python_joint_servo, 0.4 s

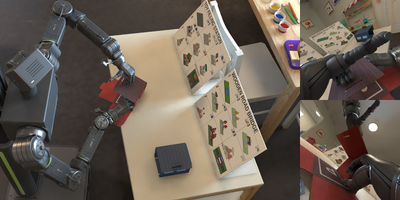R joints 21 4 -66 96 -48 -28 69, 450 205 23, 58 55 -61, 47 39 79, 16, tips 13 25 104, 20 54 105, 5 53 105, -8 34 55, -18 33 50. L joints 111 89 -120 129 84 -39 20, 426 259 108, -1 -24 -97, -90 42 -9, 19, tips 103 -2 27, 17 -32 94, 5 -33 92, -9 -32 89, -22 -37 83. Torso joints 600. Base. Camera 437 -871 1680, 6 55 -83, 100 0 7
right.servo_j([0.373, 0.072, -1.152, 1.671, -0.838, -0.492, 1.202])
right.gripper.move(0.016)
right.move_thumb(0.013, 0.025, 0.104)
right.move_index(0.020, 0.054, 0.105)
right.move_middle(0.005, 0.053, 0.105)
right.move_ring(-0.008, 0.034, 0.055)
right.move_little(-0.018, 0.033, 0.050)
left.servo_j([1.937, 1.546, -2.095, 2.246, 1.463, -0.672, 0.345])
left.gripper.move(0.019)
left.move_thumb(0.103, -0.002, 0.027)
left.move_index(0.017, -0.032, 0.094)
left.move_middle(0.005, -0.033, 0.092)
left.move_ring(-0.009, -0.032, 0.089)
left.move_little(-0.022, -0.037, 0.083)
torso.move(0.600)
base.move(0.000, 0.000, 0.000)

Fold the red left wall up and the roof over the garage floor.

right.servo_j([0.366, 0.071, -1.169, 1.674, -0.943, -0.488, 1.182])
right.gripper.move(0.029)
right.move_thumb(0.011, 0.012, 0.105)
right.move_middle(0.005, 0.054, 0.106)
right.move_ring(-0.008, 0.034, 0.056)
left.servo_j([1.945, 1.575, -2.087, 2.262, 1.477, -0.693, 0.326])
left.move_thumb(0.103, -0.001, 0.026)
left.move_middle(0.004, -0.033, 0.092)
left.move_little(-0.017, -0.035, 0.082)
